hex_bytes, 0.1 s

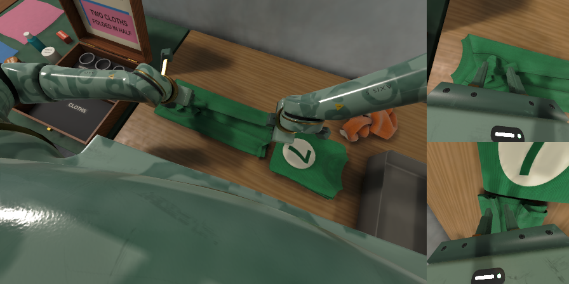R 196 494 244, 9 94 32, -18 33 -93, 26. L -95 473 355, 22 82 53, 92 1 -40, 41. Base. Head 20 69. Camera 553, 0 93 36, 100 0 0

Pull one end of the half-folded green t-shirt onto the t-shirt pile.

7E780A7AB7A27D176CC0383A81C7C38087958069FE800800800800800
